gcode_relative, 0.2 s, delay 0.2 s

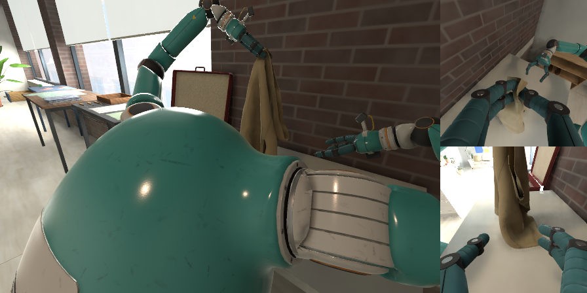R 513 -90 286, -1 89 -45, 100 1 0, 79, tips 0 -49 146, 12 48 146, -12 48 146. L 508 168 566, 42 -66 -62, -84 -54 0, 0, tips 0 13 145, 12 -1 147, -12 -2 146. Base. Camera -164 -278 552, 67 64 -38, 69 -72 0

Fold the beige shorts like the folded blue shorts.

T1 G91 G1 X0.0 Y0.0 Z0.0 A0.0 B0.0 C0.0 S79.6
